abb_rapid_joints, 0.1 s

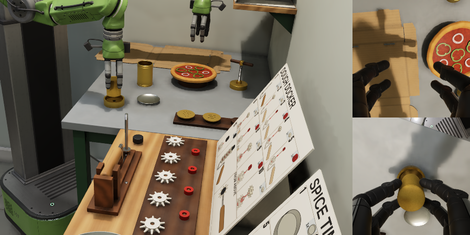R joints -25 -14 59 59 132 132 13, 451 -24 79, 0 0 -100, -80 60 0, 27, tips 18 -22 146, 18 21 146, -18 22 146, -18 -22 146. L joints 36 -17 77 48 126 140 -151, 419 442 149, 0 0 -100, 49 -87 0, 71, tips 18 44 146, 18 -44 147, -18 -44 147, -18 43 147. Torso joints 782. Base. Camera 1425 -793 605, -59 66 -46, 72 69 6
T_ROB_R: MoveAbsJ [-25.1,-13.9,58.9,59.2,131.8,131.8,13.5], vmax, fine, tool0;
T_ROB_R: g_MoveTo 27.5;
T_ROB_R: Set_thumb [18.5,-22.2,146.0];
T_ROB_R: Set_index [18.4,21.3,146.4];
T_ROB_R: Set_middle [-18.4,21.9,146.5];
T_ROB_R: Set_ring [-18.4,-21.9,146.0];
T_ROB_L: MoveAbsJ [35.9,-16.6,77.5,48.1,126.0,140.2,-150.9], vmax, fine, tool0;
T_ROB_L: g_MoveTo 71.2;
T_ROB_L: Set_thumb [18.5,43.5,146.1];
T_ROB_L: Set_index [18.4,-43.7,146.6];
T_ROB_L: Set_middle [-18.4,-43.6,146.6];
T_ROB_L: Set_ring [-18.4,43.4,147.0];
Set_torso [781.7];
Set_base [0.0,0.0,0.0];

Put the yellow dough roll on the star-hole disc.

T_ROB_R: MoveAbsJ [-25.1,-13.0,55.6,59.6,134.1,128.2,15.8], vmax, fine, tool0;
T_ROB_R: g_MoveTo 12.8;
T_ROB_R: Set_thumb [18.4,-19.8,145.4];
T_ROB_R: Set_index [18.4,18.5,145.2];
T_ROB_R: Set_middle [-18.4,17.4,145.4];
T_ROB_R: Set_ring [-18.4,-17.2,144.6];
T_ROB_L: g_MoveTo 71.9;
T_ROB_L: Set_thumb [18.5,43.5,146.0];
T_ROB_L: Set_index [18.4,-44.1,146.7];
T_ROB_L: Set_middle [-18.4,-43.7,146.7];
T_ROB_L: Set_ring [-18.4,43.8,147.0];
Set_base [0.0,0.1,0.0];
